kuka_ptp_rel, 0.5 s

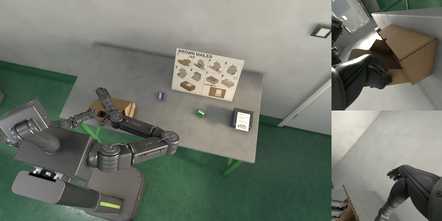R joints 46 49 -80 137 -20 -40 80, 413 15 1057, 45 55 -70, 55 45 71, 81, tips 3 -23 96, 17 89 104, 3 89 105, -10 90 102, -23 83 88. L joints 7 52 -64 119 -73 -29 25, 411 100 905, 98 2 -21, -3 100 -3, 0, tips 13 -34 103, 17 -44 105, 4 -46 104, -11 -47 101, -23 -50 91. Torso joints 801. Base. Camera -86 -519 2237, 39 12 -91, 25 -97 -3

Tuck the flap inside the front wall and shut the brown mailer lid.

R: PTP_REL {A1 0.34, A2 0.18, A3 -0.40, A4 -0.33, A5 1.30, A6 0.07, A7 -0.32}
L: SET_thumb({thumb_x -2.0, thumb_y 14.6, thumb_z 5.7})
L: SET_index({index_x 0.5, index_y -8.8, index_z 3.5})
L: SET_middle({middle_x -0.2, middle_y -3.4, middle_z 1.6})
L: SET_ring({ring_x -0.1, ring_y -1.0, ring_z -0.6})
